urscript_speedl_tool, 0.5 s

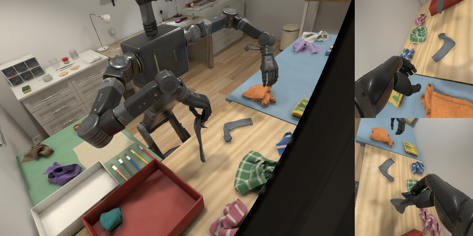R 0 544 637, -2 100 -1, 99 2 16, 0, tips 16 43 123, 21 57 126, 4 55 124, -13 51 122, -27 53 109. L 374 650 981, -1 100 -7, 12 7 99, 36, tips 15 -22 125, 21 -72 125, 4 -72 126, -13 -73 122, -28 -74 109. Base. Camera 1619, -11 64 76, 99 17 0

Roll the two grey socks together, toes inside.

speedl(in_tool([0.074, 0.143, -0.014, 0.04, -0.01, -0.27]), a=5) # right
rq_move(255) # right
set_thumb([0.000, 0.000, 0.000]) # right
set_index([0.000, 0.000, 0.000]) # right
set_middle([0.000, 0.000, 0.000]) # right
set_ring([0.000, 0.000, 0.000]) # right
set_little([0.000, 0.000, 0.000]) # right
speedl(in_tool([-0.001, 0.001, 0.001, 0.00, 0.00, 0.00]), a=5) # left
rq_move(159) # left
set_thumb([0.000, 0.000, 0.000]) # left
set_index([0.000, 0.000, 0.000]) # left
set_middle([0.000, 0.000, 0.000]) # left
set_ring([0.000, 0.000, 0.000]) # left
set_little([0.000, 0.000, 0.000]) # left
set_base([0.000, 0.000, 0.000])
